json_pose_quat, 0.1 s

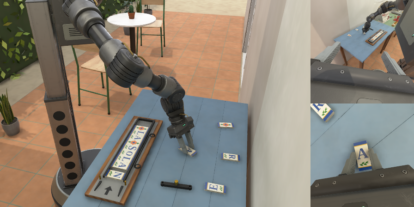R 443 -592 17, 26 -40 -88, -84 -55 0, 34. L 340 257 495, 16 -93 -33, -98 -11 -17, 110. Camera 102 -1443 798, 19 83 -53, 97 -23 0
{"right": {"position": [0.443, -0.592, 0.017], "rotation": [0.118, 0.853, -0.461, 0.215], "gripper": 0.034}, "left": {"position": [0.340, 0.257, 0.495], "rotation": [0.332, 0.574, -0.579, 0.474], "gripper": 0.110}}

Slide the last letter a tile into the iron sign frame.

{"right": {"position": [0.437, -0.594, 0.038], "gripper": 0.020}}
